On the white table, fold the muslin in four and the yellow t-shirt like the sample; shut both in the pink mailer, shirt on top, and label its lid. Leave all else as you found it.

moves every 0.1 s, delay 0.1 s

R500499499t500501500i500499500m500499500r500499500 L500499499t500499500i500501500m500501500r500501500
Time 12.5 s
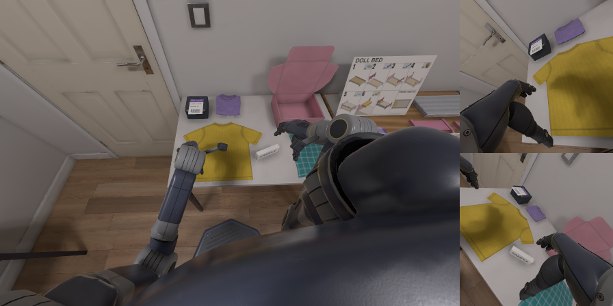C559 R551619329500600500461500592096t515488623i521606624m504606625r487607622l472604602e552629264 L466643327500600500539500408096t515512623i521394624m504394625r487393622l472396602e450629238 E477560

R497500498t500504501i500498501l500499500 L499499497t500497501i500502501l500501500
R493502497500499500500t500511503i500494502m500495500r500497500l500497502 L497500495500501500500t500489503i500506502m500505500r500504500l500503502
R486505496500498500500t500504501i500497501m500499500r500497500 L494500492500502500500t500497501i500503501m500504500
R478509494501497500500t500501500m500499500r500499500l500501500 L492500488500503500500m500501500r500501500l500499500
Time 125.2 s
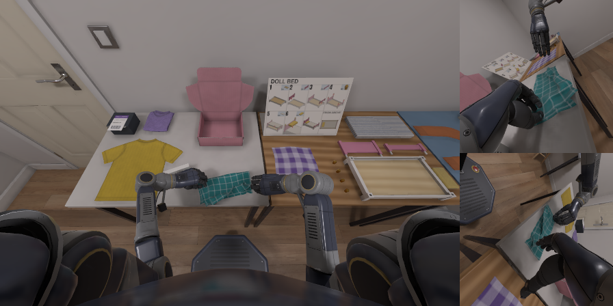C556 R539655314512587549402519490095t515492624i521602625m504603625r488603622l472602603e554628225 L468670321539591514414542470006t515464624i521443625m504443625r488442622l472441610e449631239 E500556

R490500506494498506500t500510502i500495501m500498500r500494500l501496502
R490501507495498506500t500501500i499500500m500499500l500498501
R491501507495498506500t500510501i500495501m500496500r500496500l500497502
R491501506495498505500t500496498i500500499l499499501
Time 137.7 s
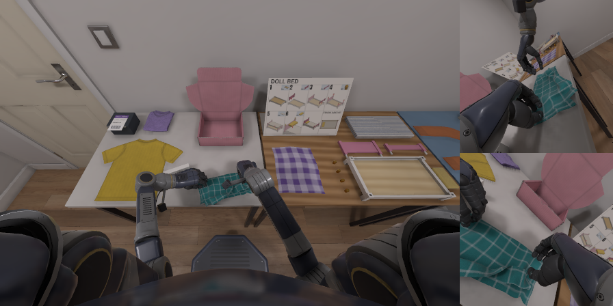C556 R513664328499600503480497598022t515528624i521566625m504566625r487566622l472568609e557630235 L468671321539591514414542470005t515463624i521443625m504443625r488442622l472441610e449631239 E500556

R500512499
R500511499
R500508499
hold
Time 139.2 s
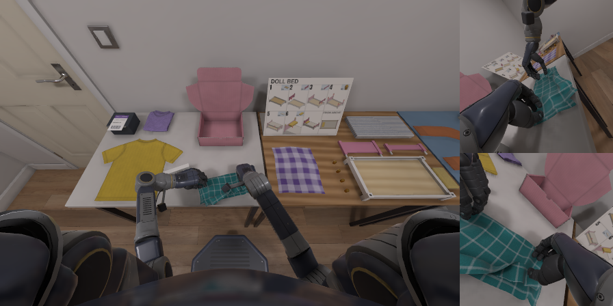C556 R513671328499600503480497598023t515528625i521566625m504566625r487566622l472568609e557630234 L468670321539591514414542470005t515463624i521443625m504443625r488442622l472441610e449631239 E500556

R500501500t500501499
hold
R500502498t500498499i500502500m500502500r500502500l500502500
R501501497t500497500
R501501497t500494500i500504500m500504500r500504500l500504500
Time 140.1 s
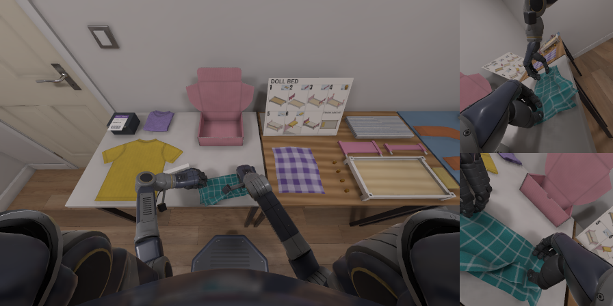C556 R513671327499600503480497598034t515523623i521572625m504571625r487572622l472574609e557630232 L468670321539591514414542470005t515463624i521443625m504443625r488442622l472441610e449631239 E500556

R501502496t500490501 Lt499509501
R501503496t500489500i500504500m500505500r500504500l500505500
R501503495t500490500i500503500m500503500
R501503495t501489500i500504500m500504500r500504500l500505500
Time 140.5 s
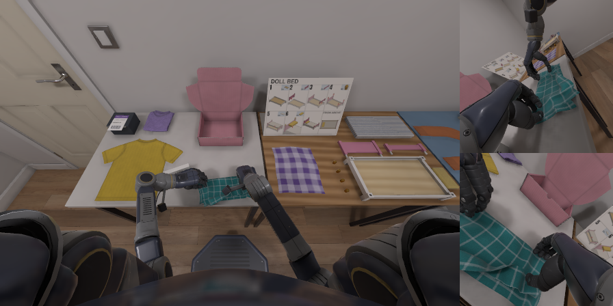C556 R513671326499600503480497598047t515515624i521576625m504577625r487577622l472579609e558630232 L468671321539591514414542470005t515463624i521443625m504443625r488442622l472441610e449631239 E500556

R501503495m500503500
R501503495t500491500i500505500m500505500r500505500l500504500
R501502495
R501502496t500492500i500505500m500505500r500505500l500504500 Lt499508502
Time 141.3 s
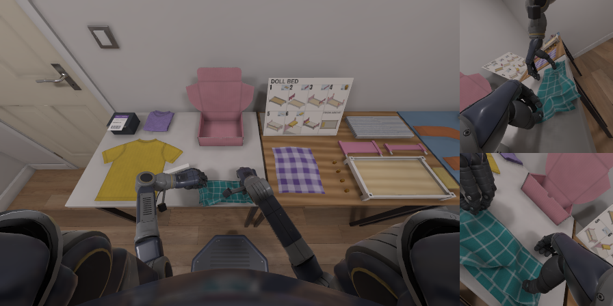C556 R514671324499600502481497598070t516502624i521587625m504586625r487587622l472589609e559629229 L468671321539591514414542470005t515463624i521443625m504443625r488444622l472442610e449631239 E500556

R501502496t499495500i500503500l500503499 Lt501492497m500503499r500504500
R501502496t499494499i500504500m500505500r500504500l500505498 Lt499505502i500497501m500499501r500495500l500495500
R501502495 Lt499508502l500495500
R501502495500500500500t499495499i500505500m500504500r500504500l499505498 Lt499509503m500498501l500495500
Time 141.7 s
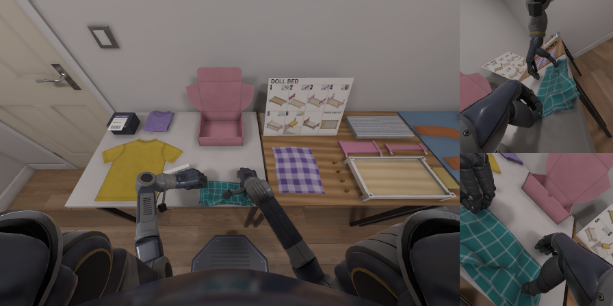C556 R514671322499600502481498598080t515497624i521591625m504592625r487592622l473592608e559629228 L468671321539591514414542470000t516458623i521445625m504444625r488446622l472444610e449631239 E500556

R501501496t499496500m500503500 Lt499509502
R501501496t499495500i500505500m500505500r500505500l499505498 Lt499509502
R500502496i500503500 Lt499509502
R500502496t500496499i500504500m500505500r500505500l500505498 Lt499509503
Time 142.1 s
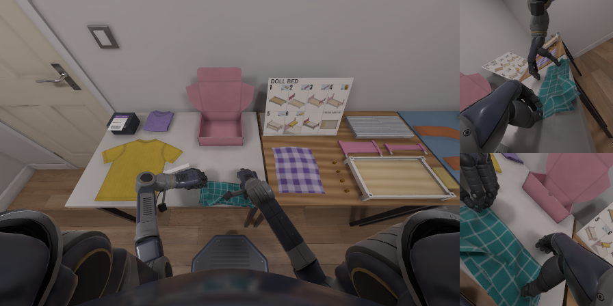C556 R515672321499600502481498598090t515492624i521597625m504597625r487597622l472597606e559629227 L468671321539591514414542470002t515460623i521443625m504443625r488442622l472440610e449631239 E500556

R501502495 L499501499500500500500t499510503
R501502495t500495498i500504500m500504500r500505499l500504498
R501502496 Lt499511502
R500502497t499497499
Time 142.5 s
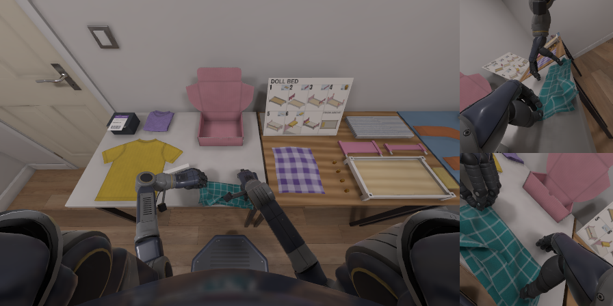C556 R515672320499600502481498598096t515489623i521602625m504602625r487602622l472601604e560628226 L468671321540591514414542470003t515461624i521443625m504443625r488442622l472440610e449631239 E500556

Rt499499499 Lt499511502
R500501498t499501500 Lt498511502
Rt500503501 Lt498512502
Rt500506502
R500499499t500508502i500499500m500499500r500499500l500499500
R500496499
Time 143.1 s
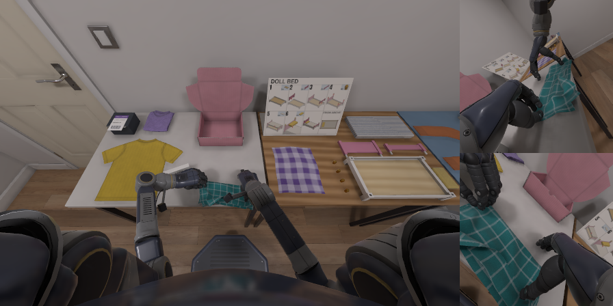C556 R515672319499600502481498598096t515489623i521603625m504602625r487604621l472602604e560628225 L468671321540591514414542470005t515462624i521443625m504443625r488442622l472440610e449631239 E500556

R500492499t499506502i500498500r500494500l500496502 L499503499t499512502
R499487499502499499500t499501501i500497500m500497500r500497500l500498501
R500483500501498499500t500503500i500495500m500495500r500494500l500495503
R501483501500497500500i500495500m500495500
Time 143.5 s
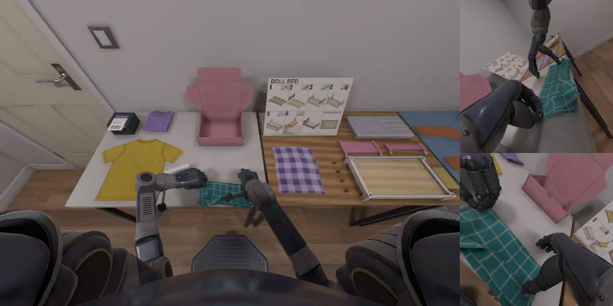C556 R515669319500600503480497598089t515496625i521600626m504601625r487599621l472599605e560628225 L468671321540591514414542470005t515463624i521443625m504443625r488442622l472440610e449631239 E500556

R502484503500496500500i500496500m500495500r500494500l501495502
R503484504500496500500t500503500i500496500m500495500r500494500
R505483505500496500500t500504500i500496500m500490500r500494500l500498501
R506484507500496500500t500504500i500496500m500495500r500494500l500495502
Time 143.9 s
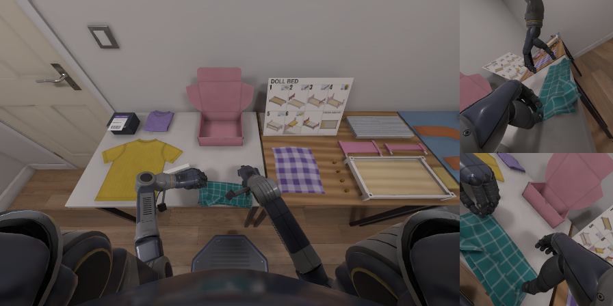C556 R516661320500600503475497597080t515499625i521594626m504594625r487593621l473593607e559629227 L468670321540591514414542470006t515463624i521443625m504443625r488442622l472440610e449631239 E500556

R507485508500496500500t500511500i500489500m500490500r500494500l500490502
R509486509500496500500t500510500m500495500r500494500l500493501
R508488508500497500500t500509500i500496500m500495500r500495500l500496500
R506491507500498500500t500503500i500496500m500496500r500495500l500497500
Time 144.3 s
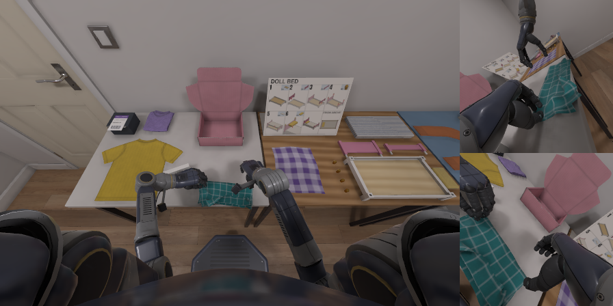C556 R519655324500600503469497595059t515509625i521583626m504584625r487585621l473584610e557630231 L468670321540591514414542470006t515464624i521443625m504443625r488442622l472440610e449631239 E500556

R504495504t500498500i500500499m500499500
R502498501500499500500t500507500i500495500m500498500 Lt498511503
Rt500502500i500499500m500498500
Rt500508499i500495500m500497500
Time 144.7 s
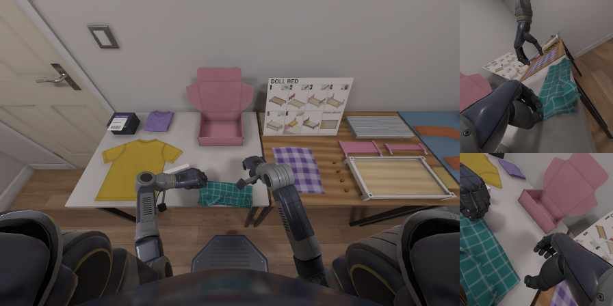C556 R521652326499600503467497594053t515513625i521581625m504581625r487580621l473582610e556630233 L468670321540591514414542470005t515463624i521443625m504443625r488442622l472440610e449631239 E500556

Rt500499500i500501500m500499500
R499500499i500499500m500499500r500499500
R498501498i500501500
R496503496t500503500i500499500r500496500l500497500
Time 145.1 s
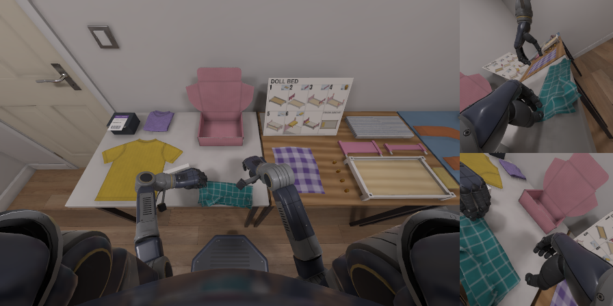C556 R521652326499600503467497594048t515516625i521578625m504579625r487580621l473582610e556630233 L468670321540591514414542470005t515463625i521443625m504443625r488442622l472440610e449631239 E500556

R494505494t500511499i500495500m500498500
R493506492t500505500m500495500r500495500l500497500
R493507492i500496500m500495500r500496500l500497500 Lt499512501
R493508492499500500500t500502500i500495500m500495500r500496500l500497500
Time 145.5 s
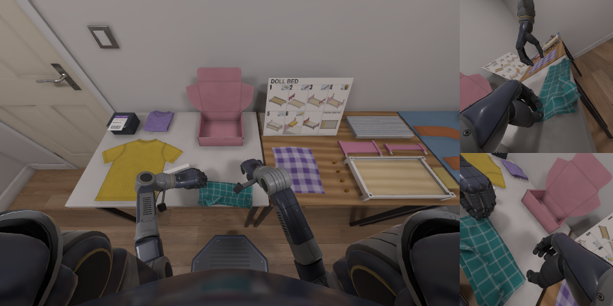C556 R518655323499600503467497594037t515522624i521574625m504575625r487575621l472578610e557630231 L468670321540591514414542470005t515463625i521443625m504443625r488442622l472440610e449631239 E500556

R494509493m500495500r500496500l500497500
R495509494t500504500i500495500m500495500r500496500l500497500
R495509494499501499500t500504500i500496500m500495500r500496500l500497500
R494510494t500504500i500495500m500495500r500496500l500491500
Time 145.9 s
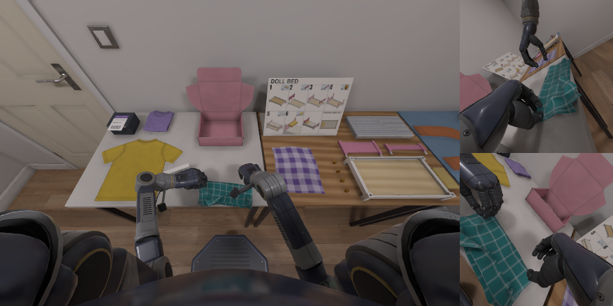C556 R516659320500600501467499594029t515525624i521568625m504569625r487570621l472574610e558629228 L468670321540591514414542470006t515464624i521443625m504443625r488442622l472440610e449631239 E500556

R495510495t500504500i500495500m500495500r500496500l500496500
R496510496t500504500i500495500m500495500r500496500l500495499
R497510496t499504500m500496500r500496500l500495499 Lt499510503
R497511496t499504500i500497500m500497500r500496500l500495500
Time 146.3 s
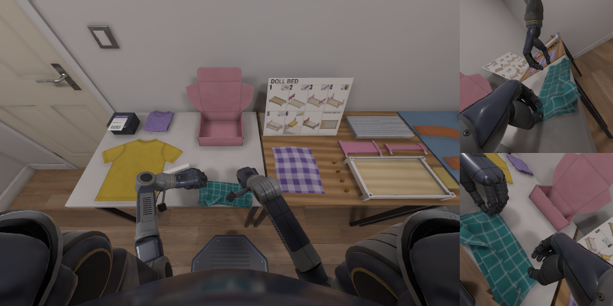C556 R514663319500600501467499595018t516530624i521562625m504563625r487565621l472567609e559629227 L468670321540591514414542470006t515464624i521443625m504443625r488442622l472440610e449631239 E500556

R497511497t500505498i500497499r500496500l500496500
R498511498t501512496i500493498m500496499 Lt499510502
R498511498t500502500i500499500m500499500l500498500
R499509498t500505499i500498499m500498499r500499500
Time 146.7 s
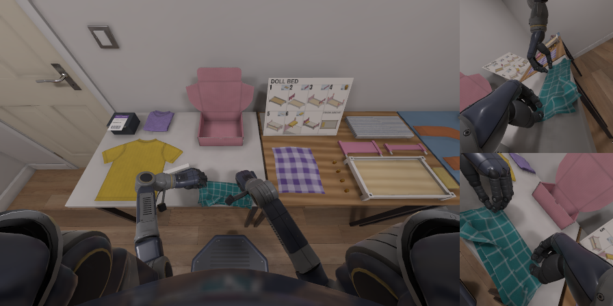C556 R513668318500600501467499595004t516539622i521557624m504559625r487560621l472562609e560628226 L468670321540591514414542470005t515463625i521443625m504443625r488442622l472440610e449631239 E500556

R500506499t500495502i500502501m500500501
R500503500t501505498i500497499m500497499r500494500l500494500
R500501500t500496501i500502501m500500501r500499500l501500500
Rt500503500i500499500m500499500r500496500l501496500
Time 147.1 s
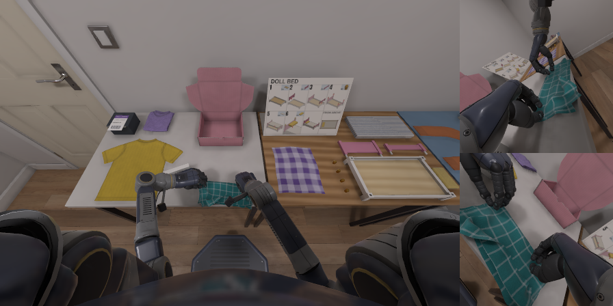C556 R513671317500600501467499595003t516539622i521556624m504557625r487557621l472559609e560628225 L468670321539591514414542470005t515463625i521443625m504443625r488442622l472440610e449631239 E500556

R500500499t499495502i500502501m500502500r500503500l500503500
Rm500501500 Lt499511501
Rl500503500 L500503499
R500501500499499500500
R500502500 L499502499t499510502
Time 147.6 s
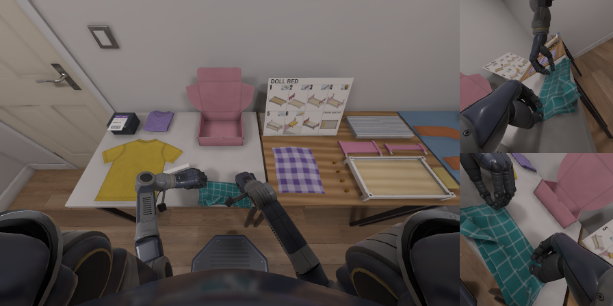C556 R513671317500600501467499595009t515535624i521558625m504559625r487559621l472561609e560628225 L468670321539591514414542470006t515464624i521443625m504443625r488442622l472440610e449631239 E500556

Lt499509502
R500501499
R500502499 L499502498t499508502
hold
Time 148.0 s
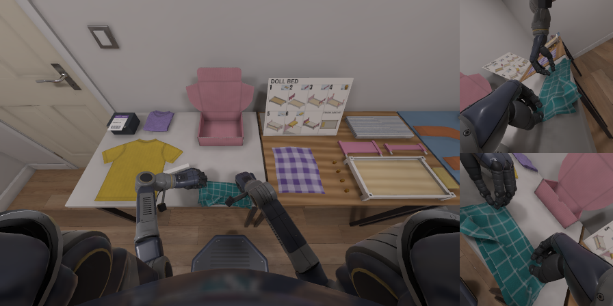C556 R513671317500600500467500594009t515535624i521558625m504559625r487560621l472561609e560628226 L468670321539591514414542470007t515465624i521443625m504443625r488442622l472440610e449631239 E500556

Ri500501500 L499501499t500507502
R500502498 L499501498
R500502495 L499502495t500506502
R500502493 L499502493
R500502492 L500502492t501505502
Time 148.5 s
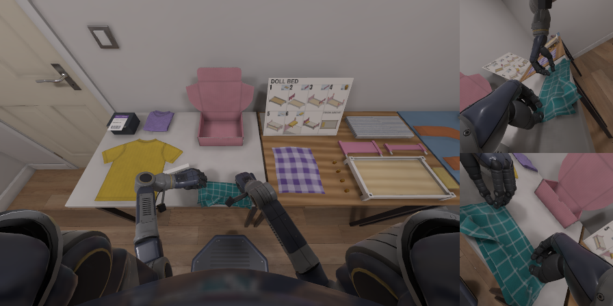C556 R513671317500600500467500594009t515535624i521559625m504559625r487560621l472561609e560628225 L468670320539591514414542470007t514465624i521443625m504443625r488442622l472440610e449631238 E500556

R500502491 L500502492
R500502491i500500501 L500502492
R500502492 L500502492t502506501
R500503492t501499501 L500502492
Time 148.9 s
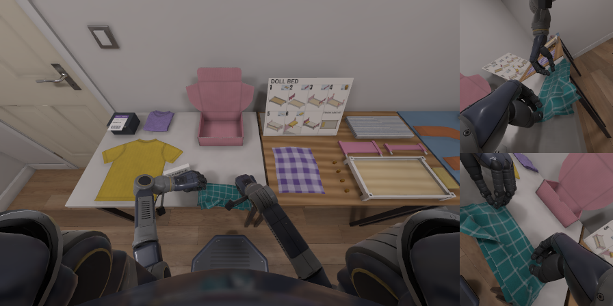C556 R513671314500600500467500594009t515536624i521559625m504559625r487560621l472561609e561627223 L468670318539591514414542470005t514463625i521443625m504443625r488442622l472440610e449630235 E500556

R500503491 L500502492
R501503491499500500500i500499500 L501502492t502506501
R501503491t500499500i500499499 L500502492
R500503491 L500502492t503506501
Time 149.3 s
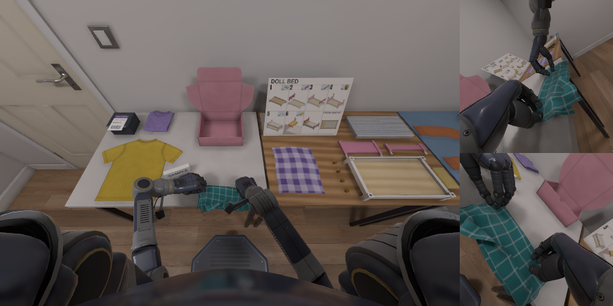C556 R513671312500600500467499594009t515535625i521560626m504559625r487560621l472561609e562626220 L468670315539591514414542470006t514464624i521443625m504443625r488442622l472440610e449630233 E500556

R500503491 L500502492
R500502492 L500502492
R500502492 L500502492
R500502492t500497500 L500502492t502505502
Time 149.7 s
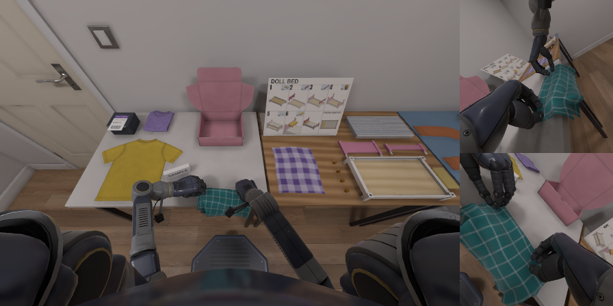C556 R513671309500600500467500594007t515536624i521559625m504559625r487560621l473561609e563625218 L468670312539591514414542470006t515464624i521443625m504443625r488442622l472440610e449630230 E500556

R500502492i501500500 L501503492
R501502492 L501502492
R500502493t500497501 L500502494
Rt500498501
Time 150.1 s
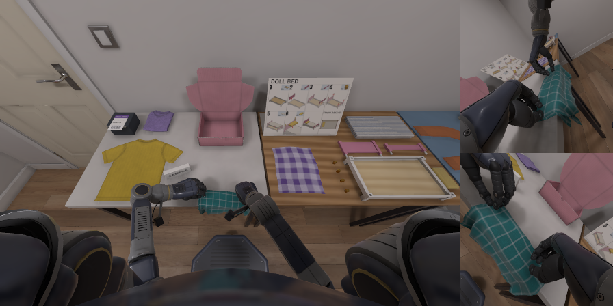C556 R513672306500600500467500594009t515535624i522559625m504559625r487560621l472561609e564624216 L468670309539591514414542470004t516462624i521443625m504443625r488442622l472440610e449629227 E500556

Rt500501500i499499500m500499500r500494500l500494500 L500502498t501507501
Rt501507498i499497499m500498499
Ri499496499
Rt501504499i500498500r500498500
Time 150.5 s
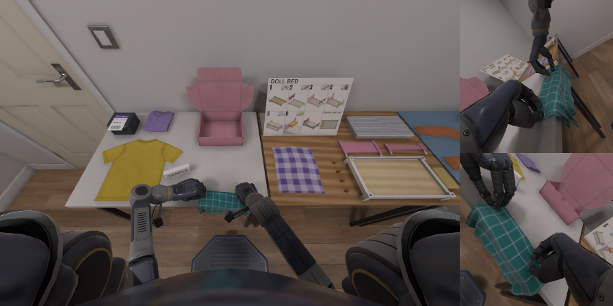C556 R512672305500600500467500594007t515536624i521558625m504558625r487555621l472557609e564624216 L468670309539591514414542470005t516463624i521443625m504443625r488442622l472440610e449629227 E500556

hold
Rt500499500 Lt500506502
Rt500499501r500499500l500499500
Rt500498501i500501500m500500501
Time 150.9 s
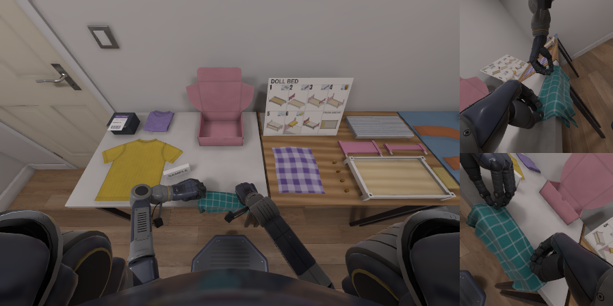C556 R512672305500600500467500594001t516540623i521555625m504557624r487553621l472555609e564624216 L468670309539591514414542470005t516463624i521443625m504443625r488442622l472440610e449629227 E500556

Rt500498501
R501502499r500499500l500499500 Lt500507501
R501502500 L500502500
R501503501t499498501 L500502501
